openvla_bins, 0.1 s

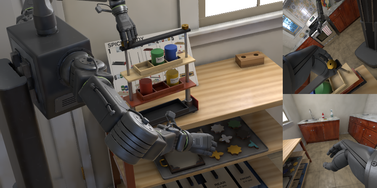R 193 154 1497, 16 22 96, 99 0 -16, 24, tips 13 21 104, 18 58 106, 3 58 105, -11 58 103, -23 60 91. L -67 -206 1897, 9 85 53, -39 -46 80, 27, tips 12 -20 104, 18 -60 105, 3 -58 105, -11 -53 103, -23 -55 91. Base. Camera 1234, -9 -85 -52

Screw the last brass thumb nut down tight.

128 128 128 128 128 128 76 128 128 128 128 128 128 128 128 128 128 128 128 128 128 128 128 128 128 125 97 109 100 128 131 128 128 126 128 128 126 128 128 126 128 128 126 128 128 128 128
